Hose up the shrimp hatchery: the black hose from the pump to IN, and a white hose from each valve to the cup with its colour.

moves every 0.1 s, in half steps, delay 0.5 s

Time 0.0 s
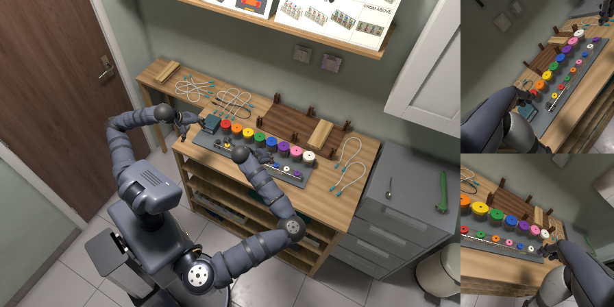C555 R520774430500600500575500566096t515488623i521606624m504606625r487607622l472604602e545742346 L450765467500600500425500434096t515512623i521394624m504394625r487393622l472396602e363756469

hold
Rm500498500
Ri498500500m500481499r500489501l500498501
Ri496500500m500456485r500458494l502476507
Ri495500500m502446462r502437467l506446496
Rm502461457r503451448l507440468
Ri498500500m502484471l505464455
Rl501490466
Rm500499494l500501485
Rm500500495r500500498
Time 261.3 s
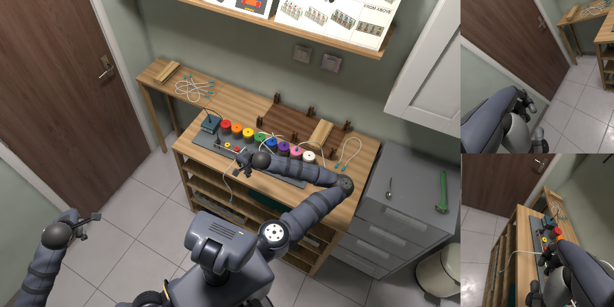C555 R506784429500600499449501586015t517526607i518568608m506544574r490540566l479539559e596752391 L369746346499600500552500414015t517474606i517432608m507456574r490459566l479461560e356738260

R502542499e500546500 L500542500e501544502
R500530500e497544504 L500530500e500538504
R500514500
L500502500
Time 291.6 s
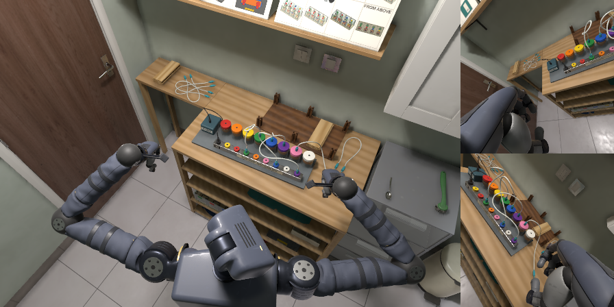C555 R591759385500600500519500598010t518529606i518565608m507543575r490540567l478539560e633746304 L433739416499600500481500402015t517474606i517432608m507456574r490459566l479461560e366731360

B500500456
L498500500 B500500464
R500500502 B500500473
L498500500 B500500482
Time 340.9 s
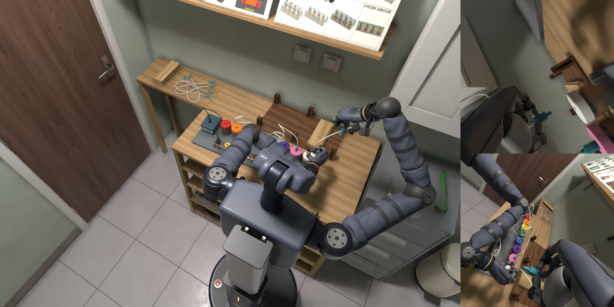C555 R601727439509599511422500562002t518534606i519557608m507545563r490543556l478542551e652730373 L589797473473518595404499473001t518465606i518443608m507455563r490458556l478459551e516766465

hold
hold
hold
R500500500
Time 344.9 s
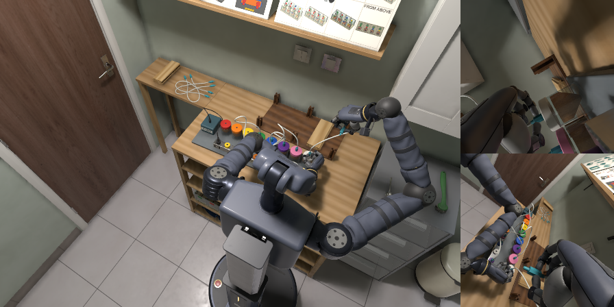C555 R601727440509599511422500562002t518534606i519557608m507545563r490543556l478542551e652730373 L588809469470518594405501469005t515467606i518438609m507455563r490457556l478458551e518774461

L477446453459546499500m500500504
L476446465458546504500
L477444473458544507500r500500502l500500501
L470434477454540512500
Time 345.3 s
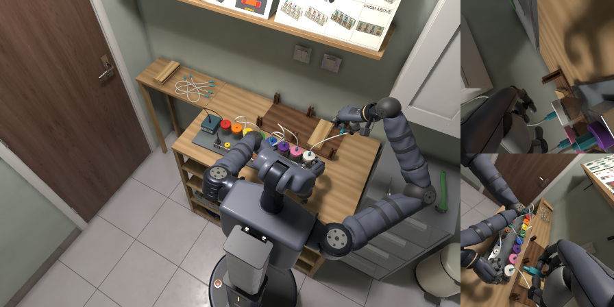C555 R601727439509599511422500562002t518534606i519557608m507545563r490543556l478542551e652730373 L585800451492537593400499492015t516474606i517431607m507456571r490460562l478461555e515771463

L461422482451534515500r500499501l500499501
L447410490451518515500r500499501e413428518
L436402501454500515500l500499501
L428402512458480514500
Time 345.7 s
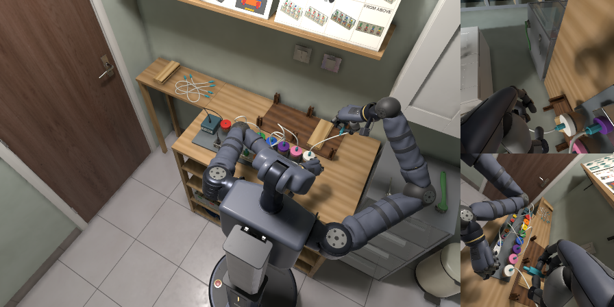C555 R601727439509599511422500562002t518534606i519557608m507545563r490543556l478542551e652730373 L582791444516560578402498521015t517474606i517431607m507456574r490461565l479462558e498764471

Rt502508497 L425406520463464511500
L423414531470452507500
L419422539475444504500
L415434547478440501500
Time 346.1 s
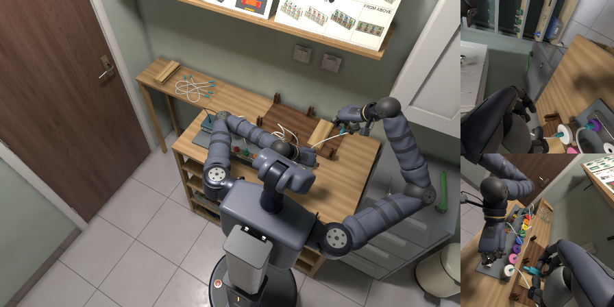C555 R601727439509599511422500562002t518534606i519557608m507545563r490543556l478542551e652730373 L571774440518584551406498535015t517474606i517431607m507456574r490460566l479461559e481750475

L410446553479438499500
L408456560479438496500
L404464565481440495500e403492465
L403474571482440493500
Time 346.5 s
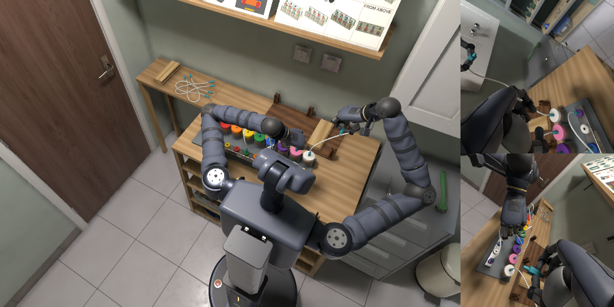C555 R601727439509599511422500562002t519534606i519557607m507545563r490543556l478542551e652730373 L554757445501594534400499505015t517474606i517431607m507456574r490460566l479461559e468739474

L402480572486440491500
L403488571487442490500
L408494570490446490500
L420498563491454492500
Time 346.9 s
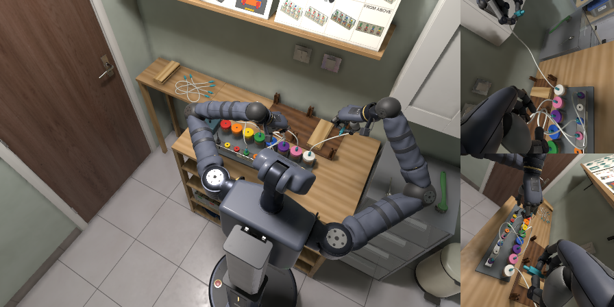C555 R601727439509599511422500562002t519534606i519557607m507545563r490543556l478542551e652730373 L534748457492598517407499462015t517474606i517431607m507456574r490460566l479461559e450736468

L433500554494460492500
L449500541496470495500
L463500531499478496500
L479502516500488497500
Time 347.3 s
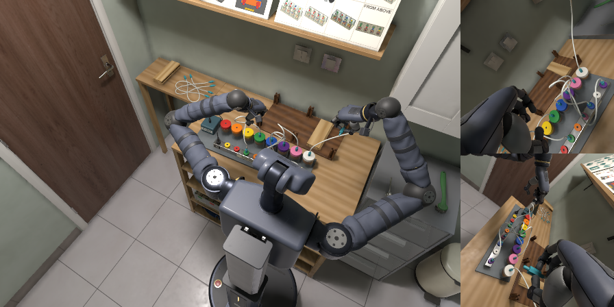C555 R601727439509599511422500562002t519534606i519557607m507545563r490543556l478542551e652730373 L514745471495600504431500428015t517474606i517431607m507456574r490460566l479461559e431739458

hold
hold
hold
hold
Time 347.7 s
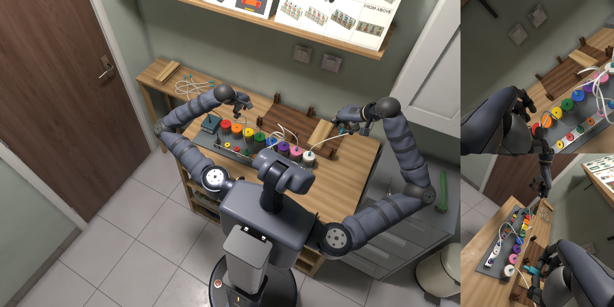C555 R601727439509599511422500562002t519534606i519557607m507545563r490543556l478542551e652730373 L502745481500600500451500413015t517474606i517431607m507456574r490460566l479461559e423741452

hold
L501498502
hold
hold
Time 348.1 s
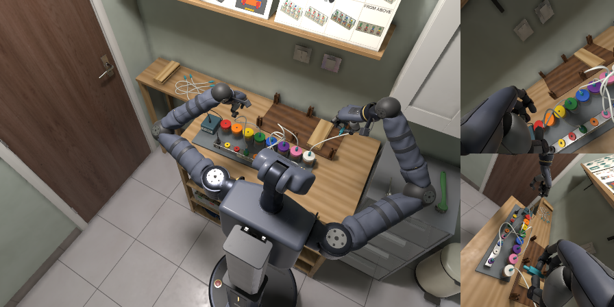C555 R601727439509599511422500562002t519534606i519557607m507545563r490543556l478542551e652730373 L502745481500600500451500413015t517474606i517431607m507456574r490460566l479461559e423742451

hold
R488514501507494500500i501493496
R477532503514488499500
R462550503519484498500
R454560505523480497500 L502500499
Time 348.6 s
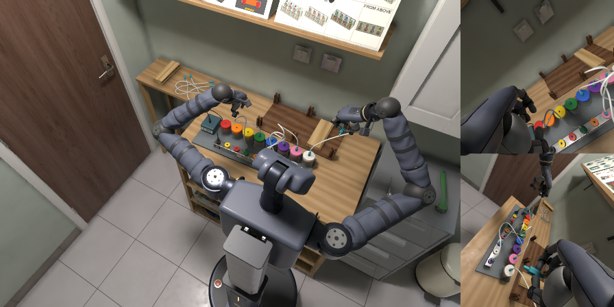C555 R601727439509599511422500562002t519534606i519557607m507545563r490543556l478542551e652730373 L502745481500600500451500413015t517474606i517431607m507456574r490460566l479461559e423741451

R444570505529478498500
R438576504529478498500t500509495i500491495
R432578504529478498500e502556493
R431576505528480497500t501511494i502490494
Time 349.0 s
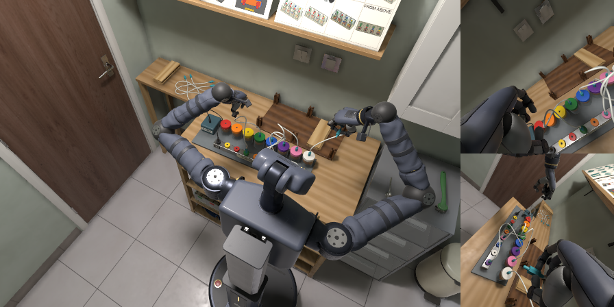C555 R595735441508597522416495555002t519534606i520557608m507545563r490543556l478542551e653735372 L502745481500600500451500413015t517474606i517431607m507456574r490460566l479461559e423741451

R430574503528482497500t501512494i502488493
R427572503525486496500t501511495i502489494
R424570502524488495500t501508496i498491495
R424570502522488493500i496492495
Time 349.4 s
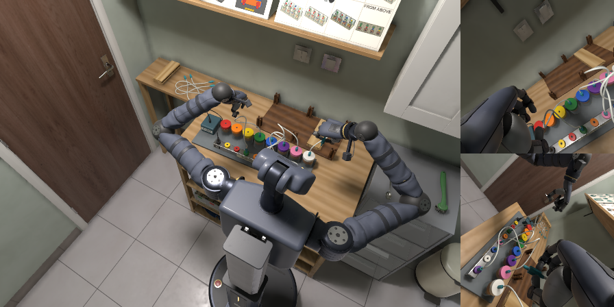C555 R583749442506591540410488541002t519534606i518557607m507545563r490543556l478542551e655748371 L502745481500600500451500413015t517474606i517431607m507456574r490460566l479461559e423741451

R421568502522490493500t502509495i499491494
R420566500523492490500t501511494i500489493
R420566498523494487500t501509496i501491495
R422568499523496487500t500511495i502490494
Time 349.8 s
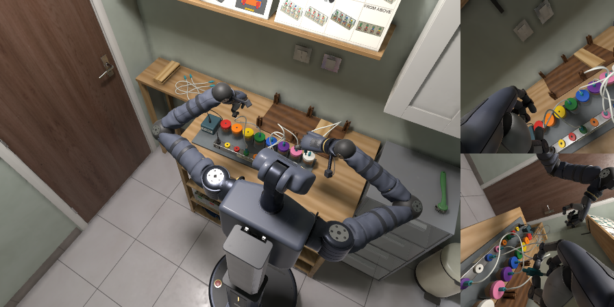C555 R568764444504582557405485528002t518534606i521557608m507545563r490543556l478542551e652758375 L502745481500600500451500413015t517474606i517431607m507456574r490460566l479461559e423741451

R426572498526498488500t501513494i503488493
R434578495529500485500t501515492i503486491
R457586490533504480500t501516491i503485490
R485588486536512478500t501517491i504484490
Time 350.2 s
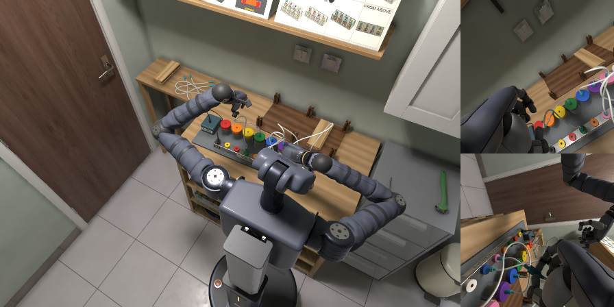C555 R549780445506570571402489519002t520534606i519557607m507545563r490543556l478542551e644770383 L502745481500600500451500413015t517474606i517431607m507456574r490460566l479461559e423741451

R526578491534522479500
R558562501532530483500
R574544522528536484500e503540445
R573530540525540486500e493528470
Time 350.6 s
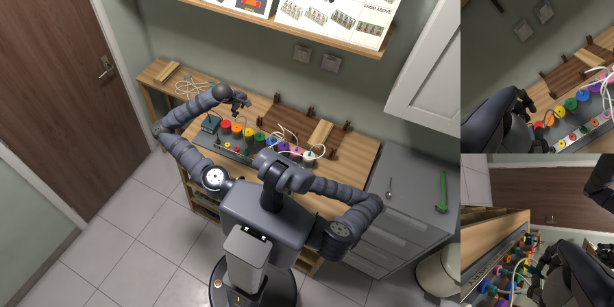C555 R538795444513555583402495518001t520535606i519557607m507546563r490543556l478542551e631787387 L502745481500600500451500413015t517474606i517431607m507456574r490460566l479461559e423741451

R564518554521540491500e483524490
R551512557515536494500
R539504548512528496500
R527502535509520496500
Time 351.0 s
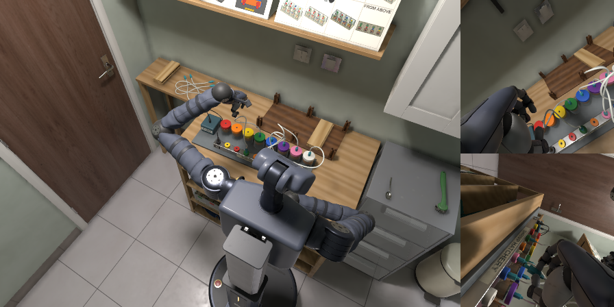C555 R548808445536532587407502537001t520535606i518557608m507546563r490543556l478542551e629801374 L502745481500600500451500413015t517474606i517431607m507456574r490460566l479461559e423741451

R515500519506512498500t500515492i503485490
R505498506t499510495i502489493
Rt499506497i502492495m500500499
hold
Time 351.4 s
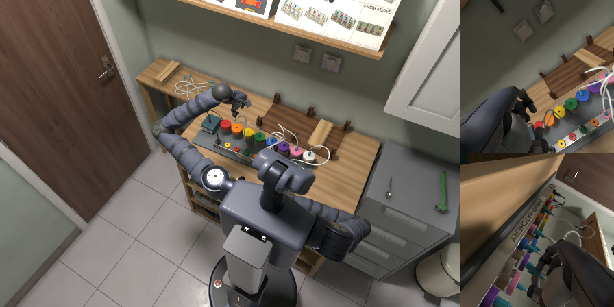C555 R560810456559520578420501560001t520535606i518557608m507546563r490543556l478542551e625805374 L502745481500600500451500413015t517474606i517431607m507456574r490460566l479461559e423741451

hold
Rm500500501
hold
hold
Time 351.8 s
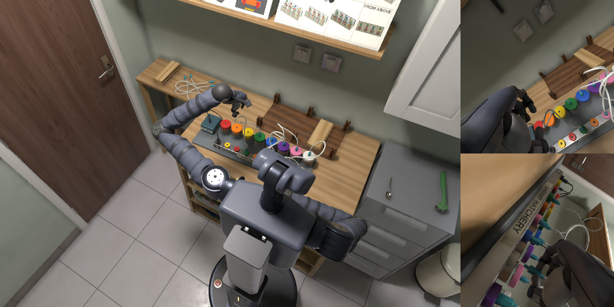C555 R562810458563517576423500564002t519534606i519557608m507546562r490543556l478542551e623806374 L502745481500600500451500413015t517474606i517431607m507456574r490460566l479461559e423741451

hold
hold
hold
hold
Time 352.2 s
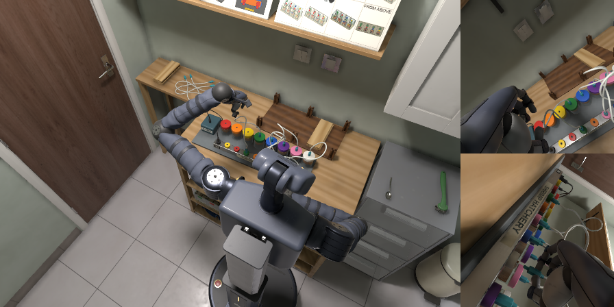C555 R562810458563517576423500564002t519534606i520557608m507546563r490543556l478542551e623806374 L502745481500600500451500413015t517474606i517431607m507456574r490460566l479461559e423741451

hold
hold
hold
hold
hold
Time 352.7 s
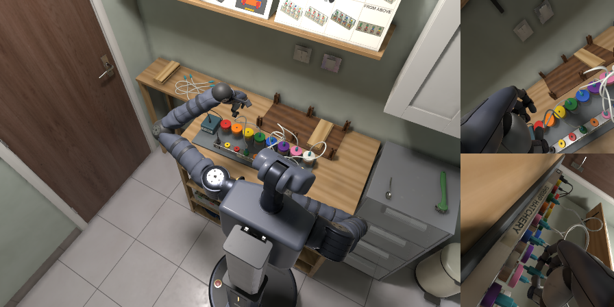C555 R562810458563517576423500564002t519534606i520557608m507546563r490543556l478542551e623806374 L502745481500600500451500413015t517474606i517431607m507456574r490460566l479461559e423741451

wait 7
R499514498501500502500
R499526498504500502500
R499528498
R499520498
hold
Rt501509496i501491495
Rt501511494i501489493
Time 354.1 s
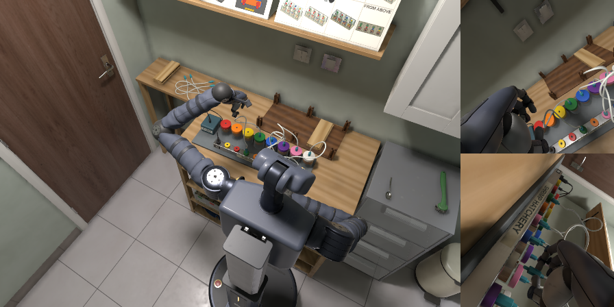C555 R562812458563517576423499564002t519534606i520557608m507546563r490543556l478542551e623807373 L502745481500600500451500413015t517474606i517431607m507456574r490460566l479461559e423741451

Rt502513493i502487492
Rt502515492i503486491
Rt502516492i503485490
R503508500t503523485i505478483
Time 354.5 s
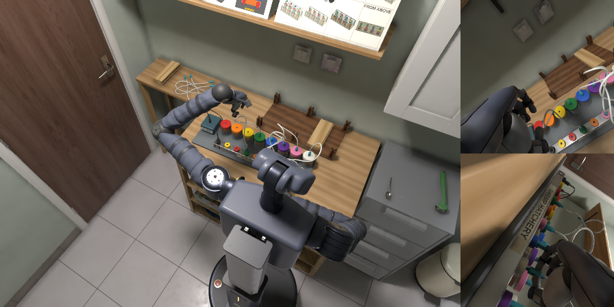C555 R562815458563516576423498564002t518534606i519557608m507546563r490543556l478542551e622808372 L502745481500600500451501413015t517474606i517431607m507456574r490460566l479461559e423741451

R504512499t503525484i505477482
R504516499t503526483i505476481
R506518501e504496499
R506520501
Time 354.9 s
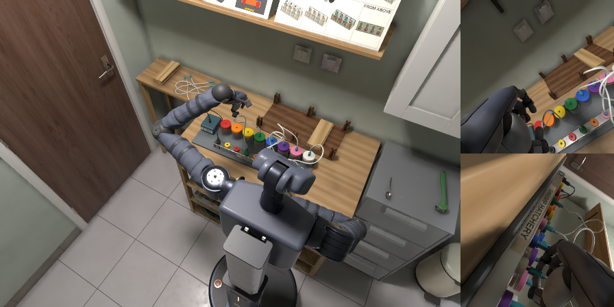C555 R562815458563516576423498564001t518535606i519557608m507546563r490543556l478542551e622808372 L502745481500600500451500413015t517474606i517431607m507456574r490460566l479461559e423741451

R507522500
R507526500
R508528501
R507522500t506524484i506474480
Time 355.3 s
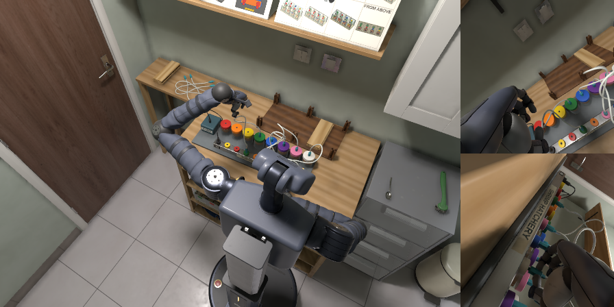C555 R562816458563516576423497564001t517536606i518558608m507546563r490543556l478542551e623808371 L502745481500600500451501413015t517474606i517431607m507456574r490460566l479461559e423741451

Rt506524482
hold
hold
R504510499t505522485i505476483
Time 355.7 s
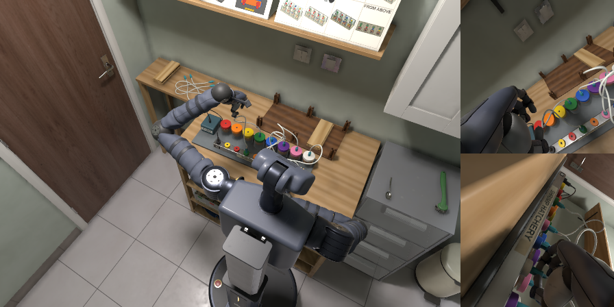C555 R563818458563516576423497564000t516536605i518558608m507546563r490543556l478542551e623808371 L502745481500600500451501413015t517474606i517431607m507456574r490460566l479461559e423741451

R502502499499500498500t502511494i502488493
R500502500500500500500t500499500i500499500
R500502497t500498500i500501500
R492498483t500497501i500503500
R482492466500498497500t500497500i500503499
